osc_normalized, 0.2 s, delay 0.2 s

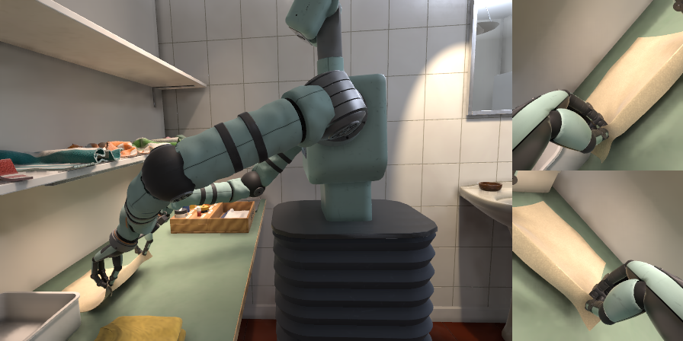R 572 -67 67, 2 0 -100, 100 -2 2, 0, tips 14 36 102, 17 47 104, 4 48 105. L 572 121 66, 2 0 -100, -100 2 -2, 0, tips 13 -38 102, 18 -47 104, 3 -45 103. Base. Camera 125 829 438, 10 -99 -14, -100 -9 -4

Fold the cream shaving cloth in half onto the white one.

[-0.132, 0.005, 0.178, -0.002, 0.016, 0.014, 1.00, 0.000, 0.000, 0.000, 0.000, 0.000, 0.000, 0.000, 0.000, 0.000, -0.135, -0.004, 0.180, -0.007, 0.015, 0.001, 1.00, 0.000, 0.000, 0.000, 0.000, 0.000, 0.000, 0.000, 0.000, 0.000, 0.000, 0.000, 0.000]
